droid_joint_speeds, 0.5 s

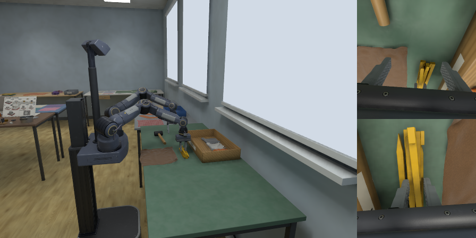R joints -43 90 -74 64 -117 -69 73, 595 -58 42, 1 0 -100, -100 -5 -1, 25. L joints 27 57 46 79 -43 63 -64, 564 151 120, 0 -34 -94, 100 1 -1, 90. Torso joints 595. Base. Camera 260 -1587 688, 19 95 -25, 98 -19 0

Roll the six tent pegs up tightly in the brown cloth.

[0.01, -0.01, 0.01, 0.00, 0.00, 0.00, -0.02, 0.84, 0.00, 0.00, 0.00, 0.00, 0.00, 0.00, 0.00, 0.18, 0.000, 0.000, 0.000, 0.000]
